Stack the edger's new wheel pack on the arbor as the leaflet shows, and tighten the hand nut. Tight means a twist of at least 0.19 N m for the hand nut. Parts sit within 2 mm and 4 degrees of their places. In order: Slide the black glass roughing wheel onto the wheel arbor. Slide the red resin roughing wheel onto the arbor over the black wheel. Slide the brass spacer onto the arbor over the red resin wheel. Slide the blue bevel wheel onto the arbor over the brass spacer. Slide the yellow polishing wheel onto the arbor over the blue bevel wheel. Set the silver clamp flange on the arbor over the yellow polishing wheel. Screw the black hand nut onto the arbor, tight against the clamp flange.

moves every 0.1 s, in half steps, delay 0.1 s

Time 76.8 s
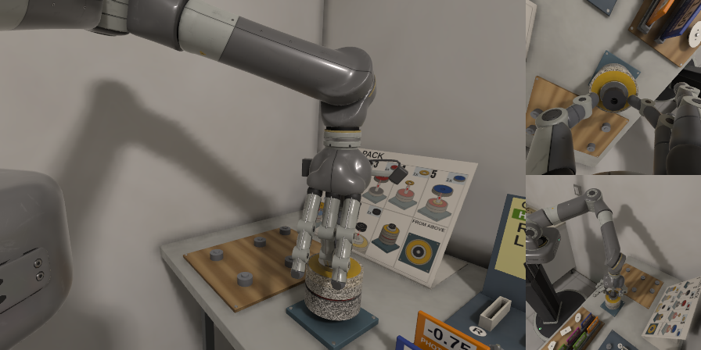C512 R533559373500600500464500407051t500462676i530609669m500536678r470610669e439458374

R500498500500398500500i500512490r500509493e519450483
R500498500500398500500i500509493r500510492
R500500500500398500500i500505496r500507494
R500500500500398500500
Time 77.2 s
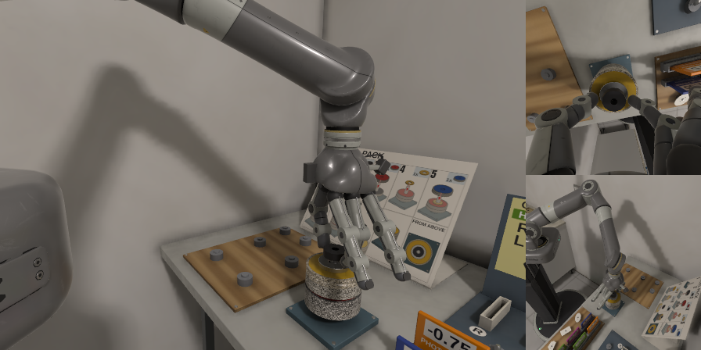C512 R533559373500600500542500409051t500462676i530624658m500536678r470622660e444446370

R500498500500396500500r500502498e525454475
R498498499500398500500
R498500499500398500500r500502498
R501500498500398500500r500503497
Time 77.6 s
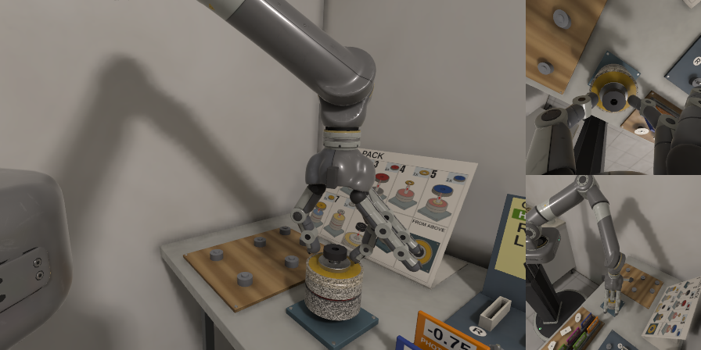C512 R532559373500600500591500458051t500462676i530624657m500536678r470622659e450435364

R501498498500398500500e533464470
R500498500500398500500
R499500502500398500500
R500500500500398500500
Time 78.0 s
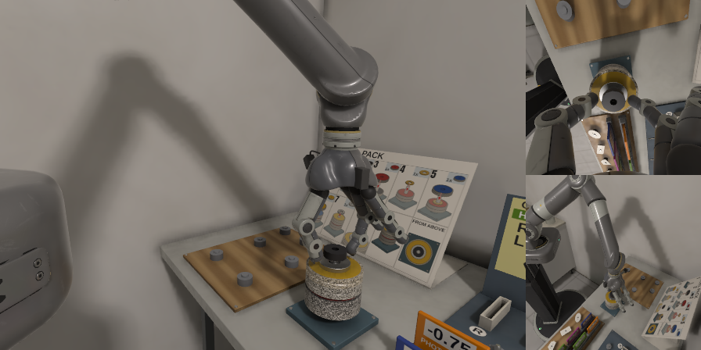C512 R532559373500600500593500536051t500462676i530624658m500536678r470622659e458426357

R501498498500398500500e531474469
R500498500500398500500
R500500500500398500500
R501500498500398500500
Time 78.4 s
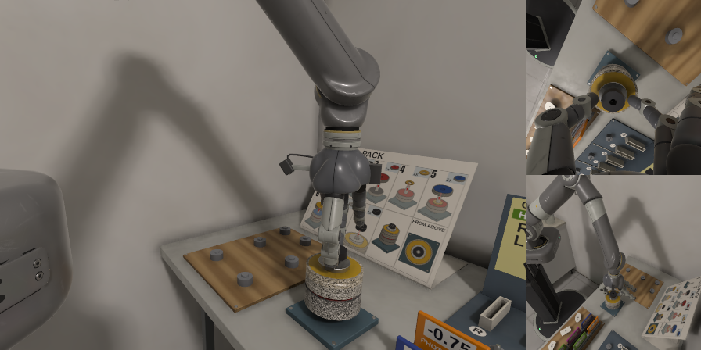C512 R532559373500600501539499592051t500462676i530624658m500536678r470622659e466420350

R501500498500398500500
R500500500500398500500
R499500502498398499500e525490475
R500498500500398500500
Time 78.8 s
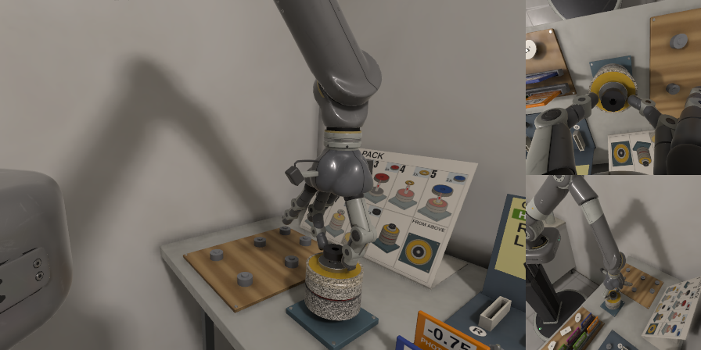C512 R533559373500600500451500587051t500462676i530624658m500536678r470622659e475416342

R500500500500398500500
R501500498500398500500
R500500500500398500500e525496475
R500500500500402500500
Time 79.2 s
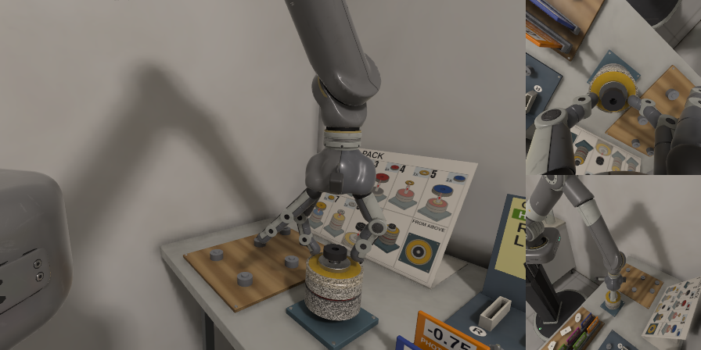C512 R533559373500600500403500525051t500462676i530624658m500536678r470622659e481414336

R497500501499418502500e535496467
R500500500499440502500e541498461
R503498499500468500500
hold
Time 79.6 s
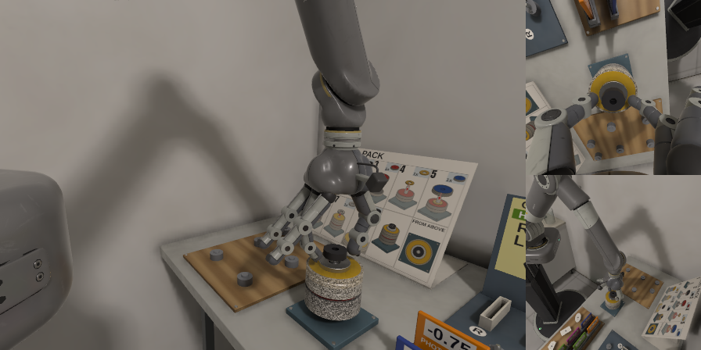C512 R533559373500600499404500472051t500462676i530624658m500536678r470622659e488413329

R496500502500500500500
hold
Rt500505500m500495500r500503498
Rt500506500m500494500e507498492
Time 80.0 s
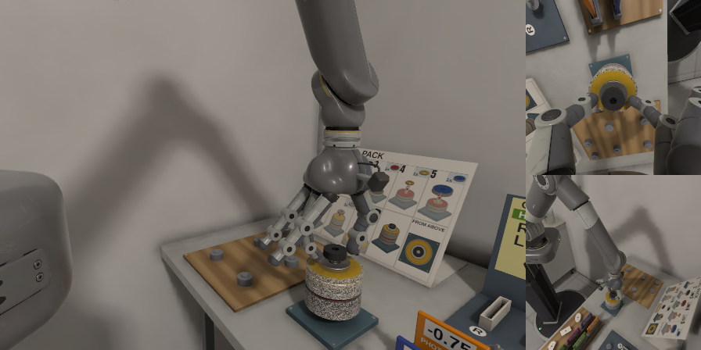C512 R532559373500600499405500468051t500462676i530624658m500536678r470622659e489413328

hold
R501500498500502500500t500506500m500494500
R501500498500506500500t500506500m500494500e508500491
R500500500500510500500t500506500m500499500e507500492
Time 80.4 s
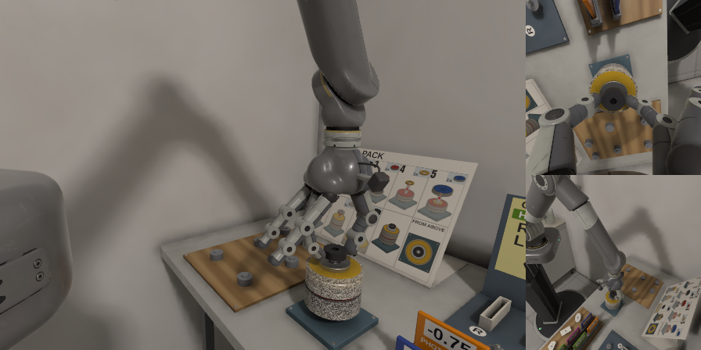C512 R533559373500600500405500469039t500468676i530624658m500530679r470624657e490413328

R500500500500514500500t500503499m500495498r500499501
R498500499500530500500t500507497i500497502m500488496r500494505
R498500499500550500500t500511496i500493506m500481494r500493506
R500500500500574500500t500512496i500490508m500481494r500492506
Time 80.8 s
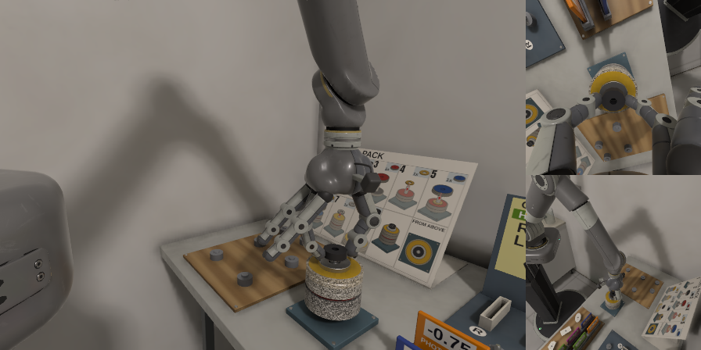C512 R533559373500600500402500482037t500469676i530623658m500529678r470623658e490413327

R500500500500592500500i500492506r500492506
R500498500500598500500i500494504r500492506
R498498499500600500500i500497502r500492505e469502531
R498500499500600500500r500492505
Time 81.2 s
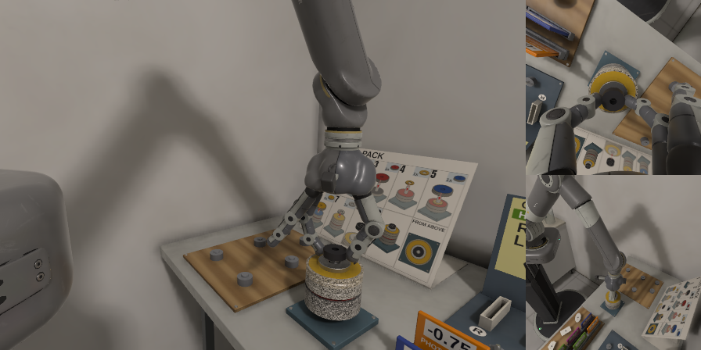C512 R533559373500600500416500555035t500470676i530607671m500528678r470612666e486413332

R498500499500600500500r500492505
R498498499500600500500r500492505
R498498499498598499500i500502498r500492505
R497500501498598499500r500492504e462510534
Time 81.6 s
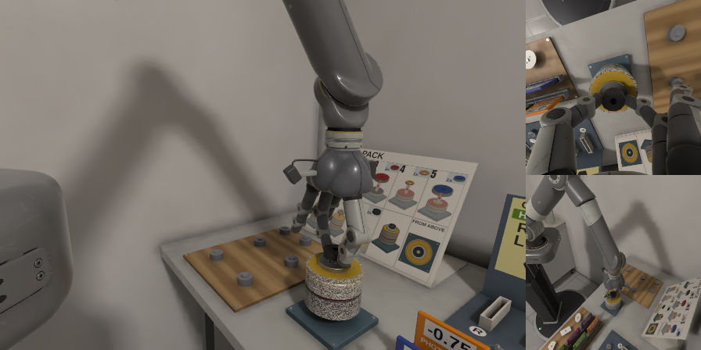C512 R533559373500600500480500598035t500470676i530605672m500528678r470603672e479414338

R497500501500600500500
R497498501500600500500
R497498501500600500500r500497501
R497500501500598500500
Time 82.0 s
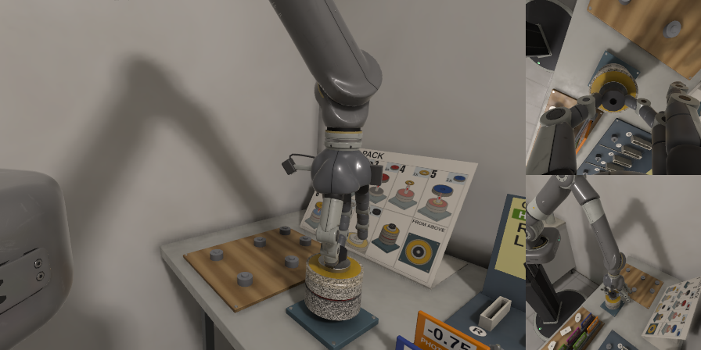C512 R533559373500600500554500584035t500469676i530602674m500528678r470596675e472417345

R499500502500598500500e461522536
R499498502500600500500
R499498502500600500500
R499500502500600500500
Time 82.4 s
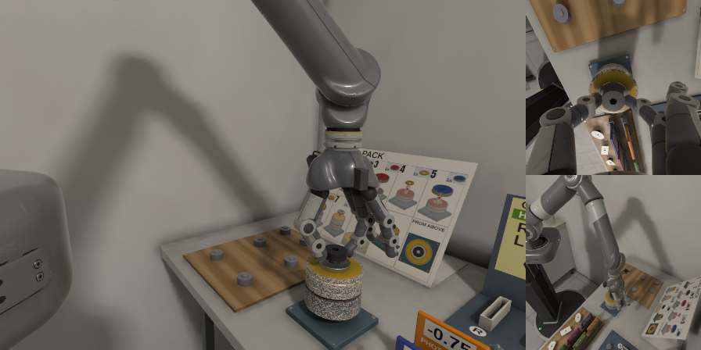C512 R533559373500600500598500521035t500470676i530602674m500528678r470594676e464422352

R499498502500600500500
R499498502500598500500
R499500502500598500500e461540536
R499500502500600500500
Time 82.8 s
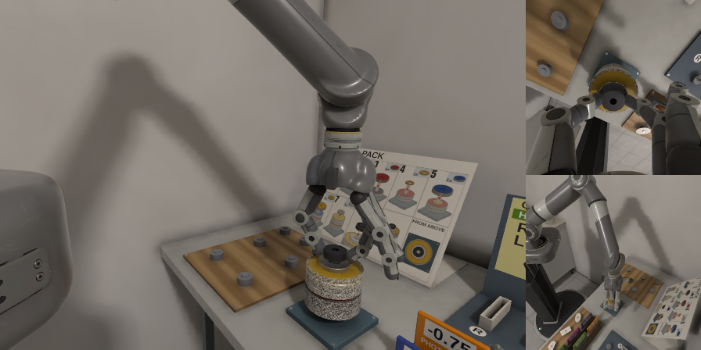C512 R533559373500600500589500455035t500470676i530602674m500528678r470594676e457428359

R499498502500600500500
R499498502500600500500
R499500502500600500500
R500500500500600500500
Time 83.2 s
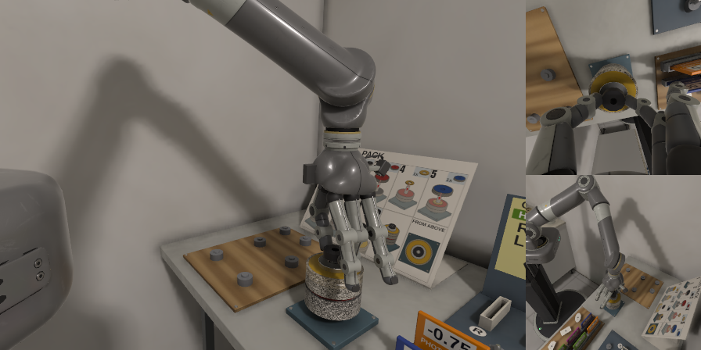C512 R533559373500600500532500405035t500470676i530602674m500528678r470594676e449438366

R500498500500600500500e475552525
R500500500500600500500
R500500500500600500500
R500498500500600500500
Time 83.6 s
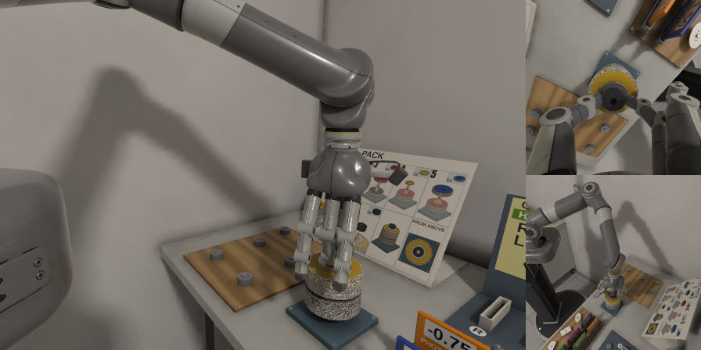C512 R533559373500600500456500410035t500470676i530602674m500528678r470594676e442449371

R500498500500596500500
R500500500500582500500
R500498500500564500500
R500498500500536500500
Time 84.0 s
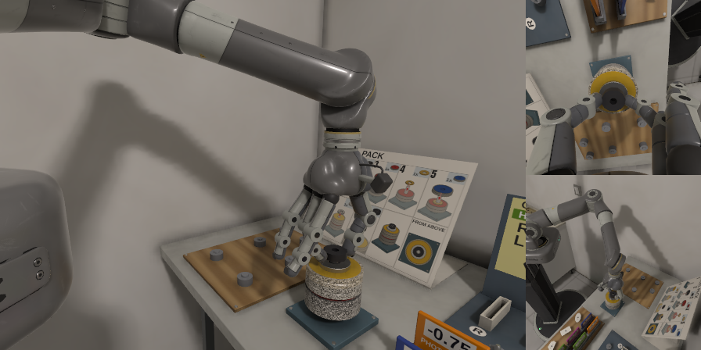C512 R533559373500600499405500468035t500470676i530602674m500528678r470594676e439459374

R500500500500512500500
hold
hold
R500496500t500509498i500505497m500486496
R500496500500496500500t500503499i500502499m500495499
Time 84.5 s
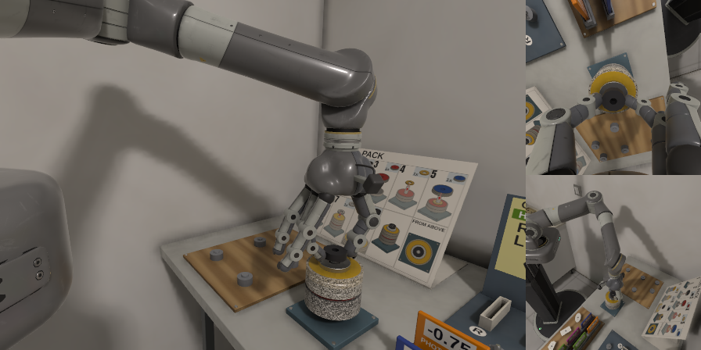C512 R533559373500600499402500478035t500470676i530602674m500528678r470594676e438461375

R500496500500482500500t500499500i500501500m500501500e498496499
R500496500501462498500t500498500i500499500m500502500
R500498500500434500500t500497500m500503500
R498500499500410500500t500496500i500498501m500503500
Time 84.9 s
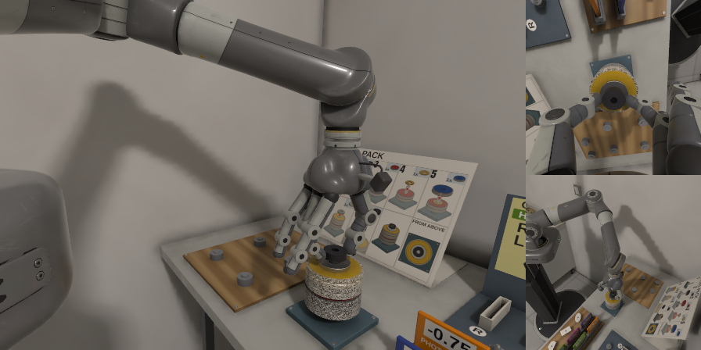C512 R533559374500600500407500463039t500468676i530602674m500530679r470594676e438460375

R500500500500400500500t500493500i500510494m500505500r500514493
R498498499500396500500t500495500i500516489r500517491
R500498500500396500500t500497500i500517488r500521488
R501500498500398500500i500513490r500517488e524454479
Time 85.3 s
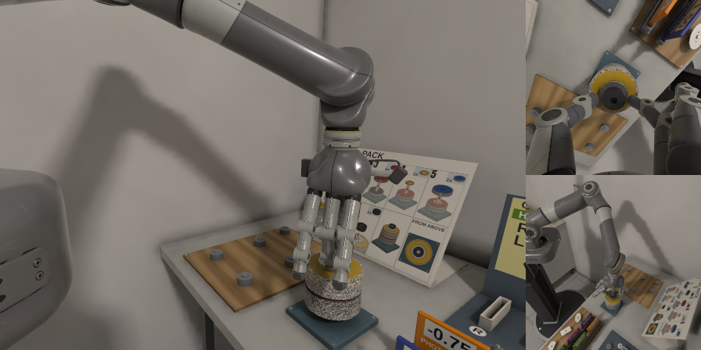C512 R532559373500600500457500410049t500463676i530609670m500535679r470605671e443448371

R501500498500398500500i500510492r500513490
R500498500500398500500r500508493
R500498500500400500500i500504497
R500500500500398500500
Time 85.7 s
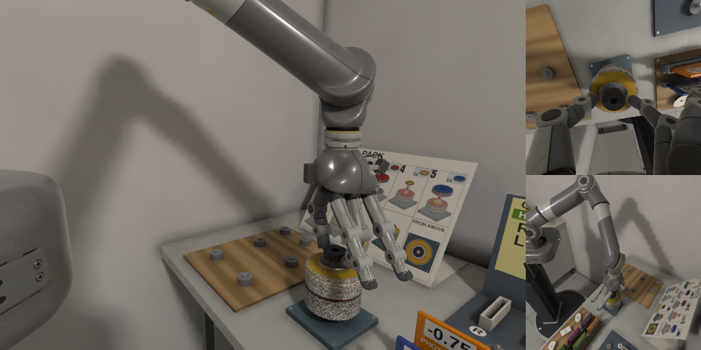C512 R533559373500600500544500410051t500462676i530623658m500536679r470623658e449437365

R500500500500398500500r500501499e532462472
R500498500500398500500
R498498499500398500500
R500498500500400500500i500502498
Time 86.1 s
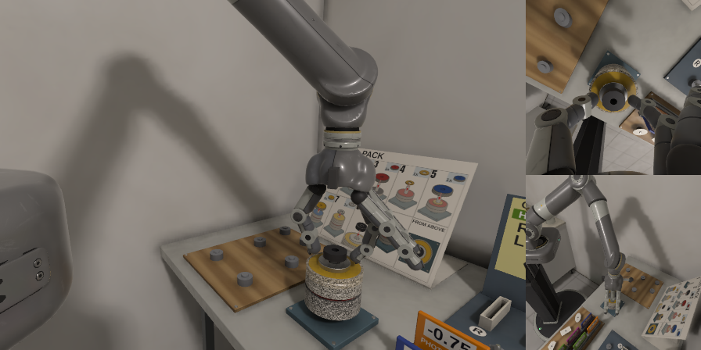C512 R533559373500600500595500469051t500462676i530623658m500536679r470624657e457428359

R500500500500400500500
R500500500500398500500
R500498500499398502500e532480472
R500498500499398502500
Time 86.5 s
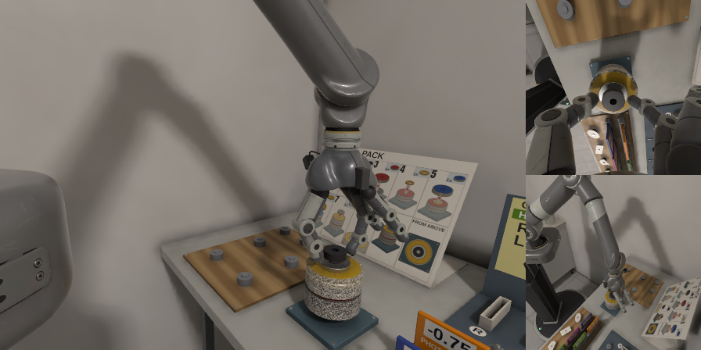C512 R533559373500600500588500547051t500462676i530623659m500536679r470624657e465421351

R500500500500398500500
R499500497500400500500
R501500498500400500500
R500500500500398500500
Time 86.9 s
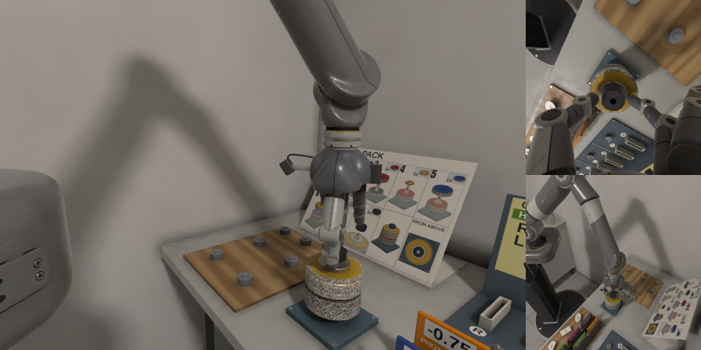C512 R533559373500600500538500593051t500462676i530623659m500536679r470624657e472417344

R500500500500398500500e527490472
R500500500500398500500
R500498500500398500500
R500498500500400500500
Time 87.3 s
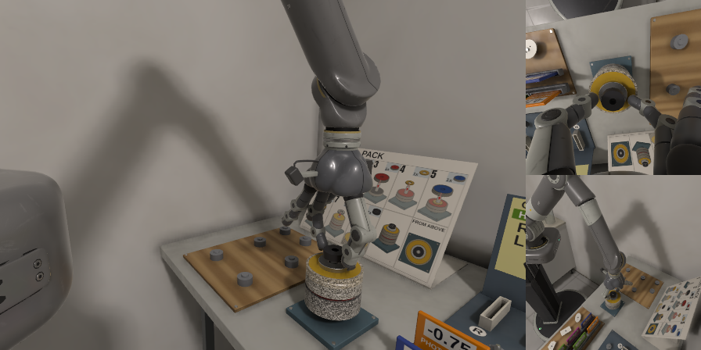C512 R532559373500600500450500587051t500462676i530623659m500536679r470624657e479414338

R500500500499400502500
R500500500499398502500
R500500500500398500500e525498475
R500500500502402501500
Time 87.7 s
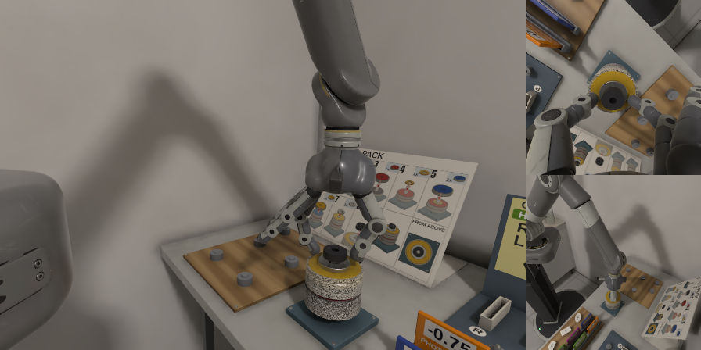C512 R533559373500600499403500525051t500462676i530623659m500536679r470624657e486413331

R500500500502418501500
R501500498500440500500
R498500499500468500500
hold
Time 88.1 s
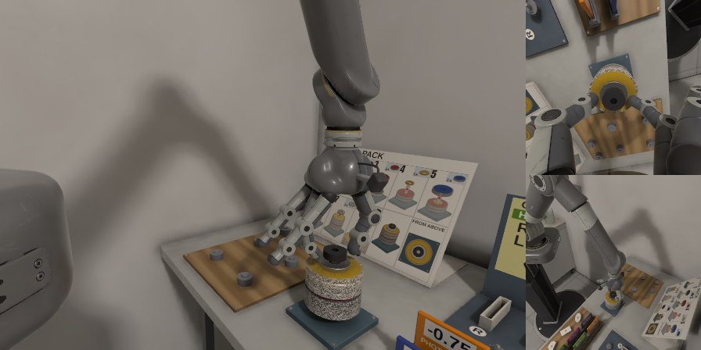C512 R533559373500600500404500472051t500462676i530623659m500536679r470624657e491413326

R500500500500500500500
hold
Rt500504500i500502498m500495500
Rt500505500m500494500
R500500500500502500500t500505500
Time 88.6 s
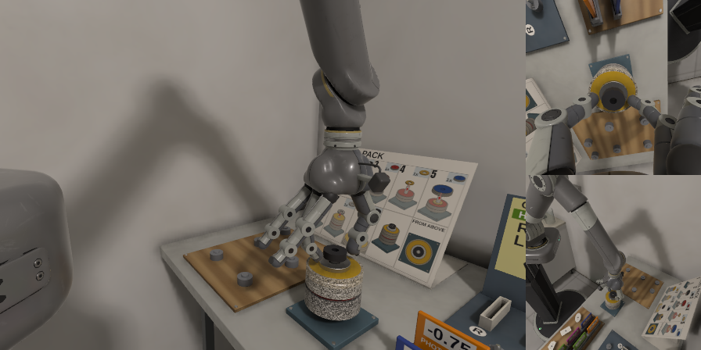C512 R533559373500600500405500468048t500463676i530623659m500534679r470624657e492413326

R500500500500504500500t500505500m500494500
R500500500500504500500t500505500m500494500
R500500500500508500500t500505500m500498500
R500500500500514500500t500502499m500495498
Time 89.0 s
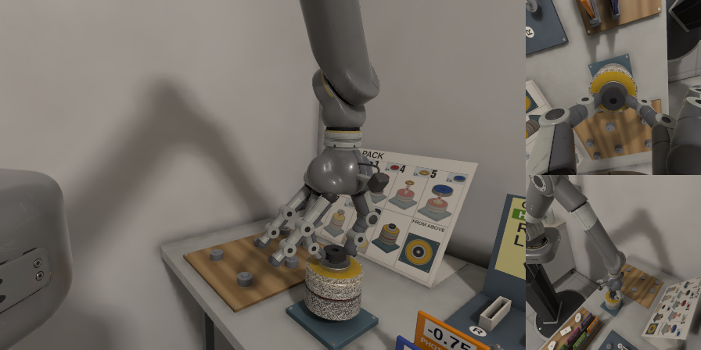C512 R533559373500600500405500470039t500468676i530622659m500529679r470624657e492413326

R500500500500530500500t500506498i500499500m500488496r500495504
R500500500500550500500t500510497i500496504m500481494r500493506
R500500500500576500500t500512497i500493506m500481494r500492506
R500498500500598500500i500493505m500481494r500492506
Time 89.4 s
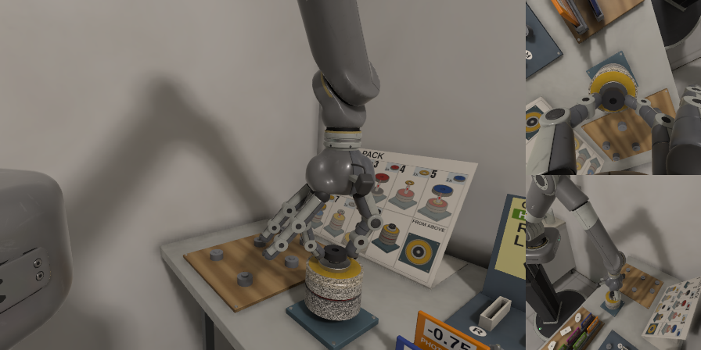C512 R533559373500600500400500501036t500469676i530618663m500528678r470620661e490413328

R500498500500606500500i500493505r500492506
R500500500500606500500i500493505r500492505
R500498500500606500500i500492505r500492505
R500498500500606500500r500492505
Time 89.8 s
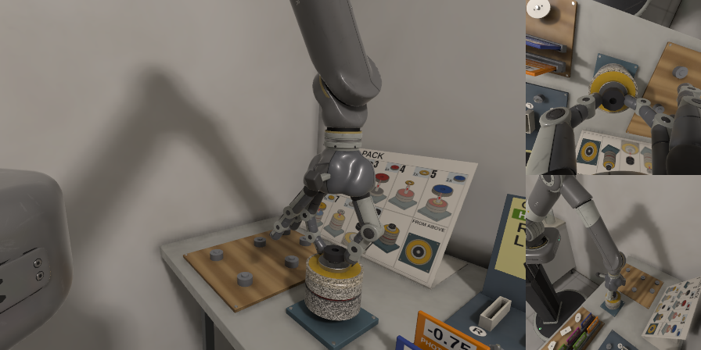C512 R533559373500600500432500574035t500469676i530610669m500528678r470610668e484413333

R498500499500606500500r500492505e464508535
R498498499500606500500i500496502r500492505
R497498501498606499500i500496502r500491504
R498500499500606500500
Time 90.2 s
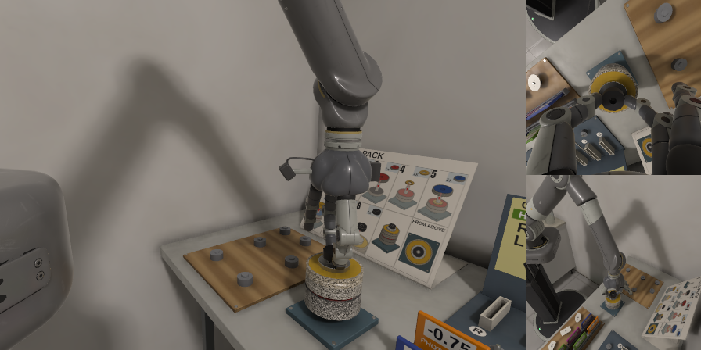C512 R533559373500600500509500600035t500469676i530603673m500528678r470601673e477415340

R498500499500606500500t500512496i500496502r500495502
R497498501500606500500
R499498502500606500500i500496502e461522536
R497498501500606500500
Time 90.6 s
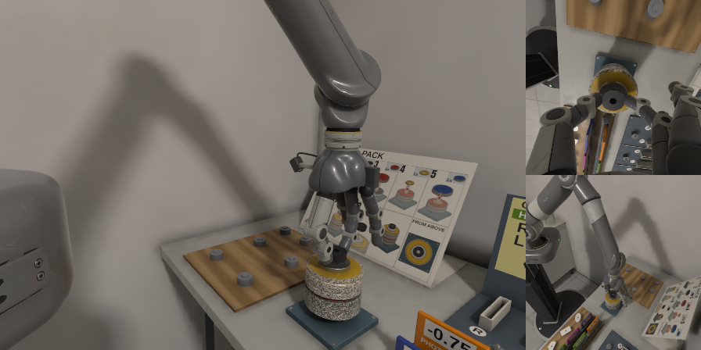C512 R533559373500600500580500560035t500469676i530599675m500528678r470595676e470418347

R497498501500604500500
R499500502500606500500
R499500502500606500500
R499498502500606500500e460536537
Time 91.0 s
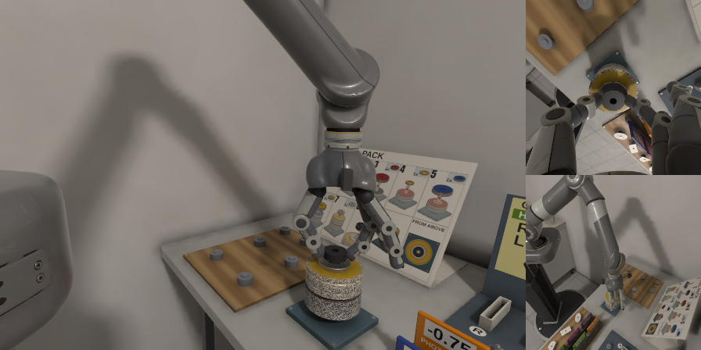C512 R533559373500600500598500482035t500470676i530597676m500528678r470595676e461424355

R499498502500606500500
R499498502500606500500
R499498502500606500500
R499500502500606500500
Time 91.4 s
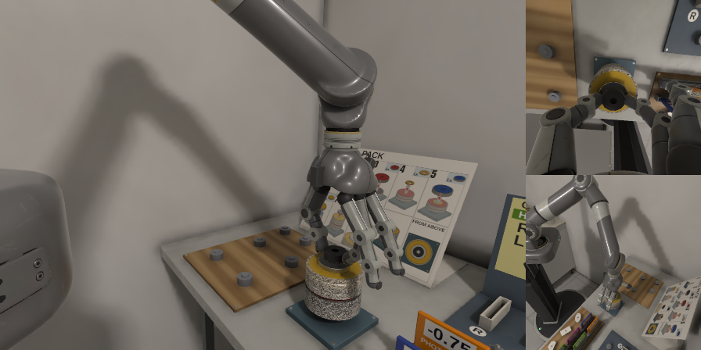C512 R533559373500600500553500415035t500470676i530597676m500528678r470595676e453432362

R499500502500606500500e467550530
R500498500500606500500
R500498500500606500500
R500500500500606500500
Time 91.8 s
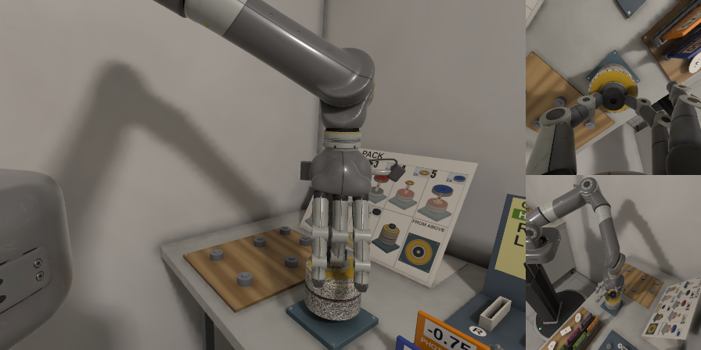C512 R533559373500600500474500404035t500470675i530597676m500528678r470595676e445443369

R500498500500606500500
R500498500500604500500e477558519
R500500500500588500500
R500498500500566500500
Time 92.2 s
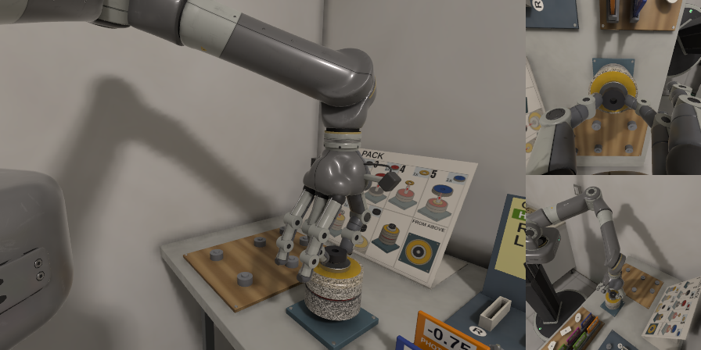C512 R533559373500600499417500445035t500470675i530597676m500528678r470595676e440455373

R500498500500536500500
hold
hold
R500496500t500508498i500499500m500485496
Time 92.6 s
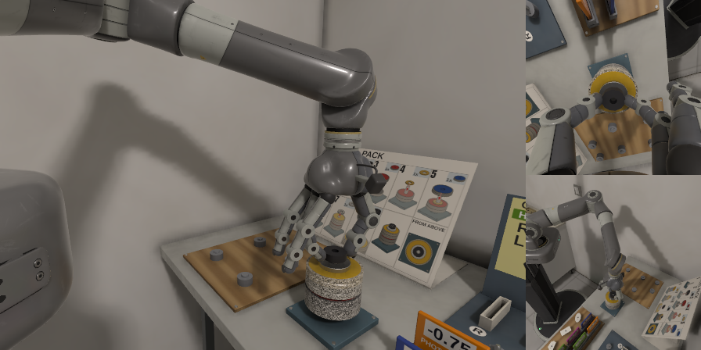C512 R533559373500600499404499474035t500470675i530597676m500528678r470595676e439460375

R500496500501496498500t500503500m500495499
R500496500501482498500t500499500i500501500m500501500
R500496500500462500500t500498500i500501500m500502500
R500498500500432500500t500497499m500503499
R499500497500408500500t500496499m500504499
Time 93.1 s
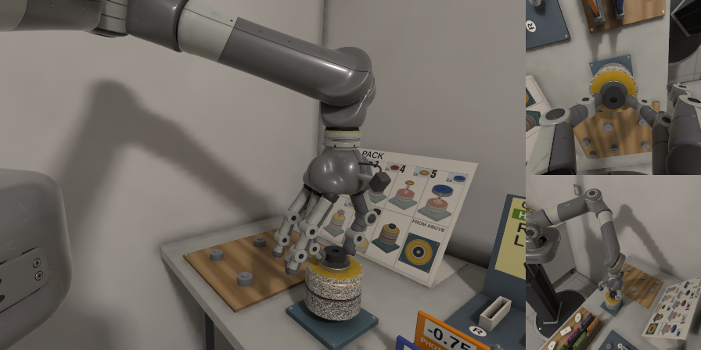C512 R533559373500600500406500465038t500468676i530597675m500530679r470595676e439458374

R499500497500400500500t500495500i500513492m500506499r500514493
R501500498500400500500i500520487m500505500r500517491
R500500500500400500500i500520487m500503500r500520488
R498498499500400500500t500498500i500515489r500517488
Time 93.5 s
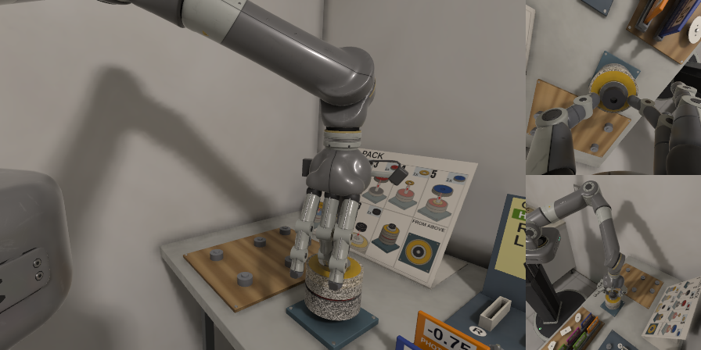C512 R533559373500600500460500409049t500464676i530607670m500536678r470605671e444446370

R500498500500400500500i500509493r500513490e524458479
R500500500500400500500i500506495m500499500r500509493
R500500500500400500500
R501498498500402500500i500502498
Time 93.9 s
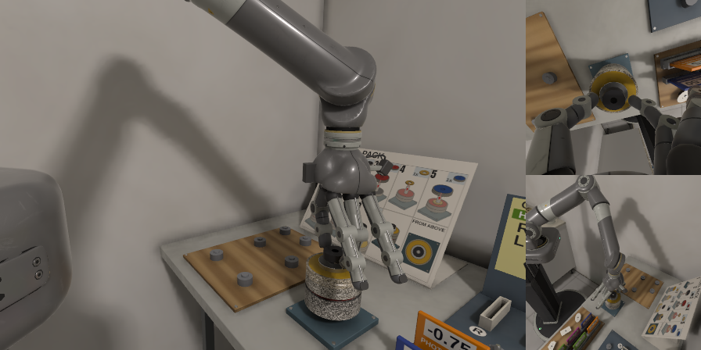C512 R533559373500600500537500407051t500462676i530623659m500537678r470622659e450436365

R501498498500400500500r500501499
R500500500500400500500
R497500501500400500500
R498500499500400500500
